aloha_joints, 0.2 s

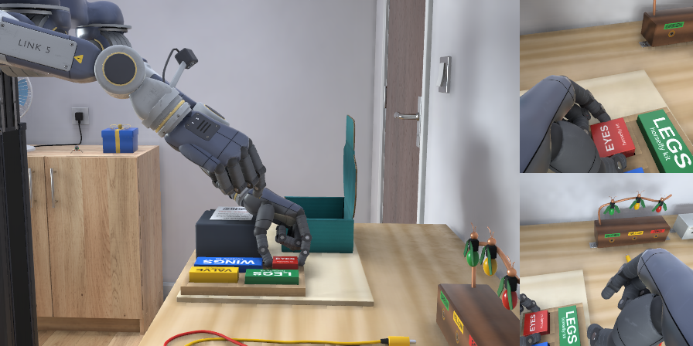R joints 100 96 -104 111 82 -27 57, 454 -382 181, 27 46 -85, 87 -50 1, 19, tips 15 23 124, 15 70 125, 6 44 74, -10 40 66, -21 39 60. L joints -18 56 -77 58 11 -47 109, 516 -267 40, 6 -58 -81, -100 -5 -4, 23, tips 15 -20 124, 15 -72 125, 6 -45 62, -10 -43 56, -22 -42 51. Torso joints 574. Base. Camera 524 -1268 347, -5 99 -16, 100 5 0
[-0.308, 0.984, -1.343, 1.011, 0.198, -0.827, 1.895, 0.24, 0.015, -0.020, 0.124, 0.015, -0.072, 0.125, 0.006, -0.045, 0.062, -0.010, -0.043, 0.056, -0.022, -0.042, 0.051, 1.739, 1.674, -1.821, 1.933, 1.428, -0.474, 0.996, 0.20, 0.015, 0.023, 0.124, 0.015, 0.070, 0.125, 0.006, 0.044, 0.074, -0.010, 0.040, 0.066, -0.021, 0.039, 0.060, 0.574, 0.000, 0.000, 0.000]

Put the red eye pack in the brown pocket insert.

[-0.308, 0.982, -1.343, 1.011, 0.194, -0.826, 1.895, 0.24, 0.015, -0.019, 0.124, 0.015, -0.073, 0.125, 0.006, -0.045, 0.063, -0.010, -0.043, 0.056, -0.021, -0.041, 0.051, 1.739, 1.674, -1.821, 1.934, 1.427, -0.474, 0.998, 0.20, 0.015, 0.024, 0.124, 0.015, 0.070, 0.125, 0.006, 0.044, 0.074, -0.010, 0.040, 0.066, -0.021, 0.039, 0.059, 0.574, 0.000, 0.000, 0.000]
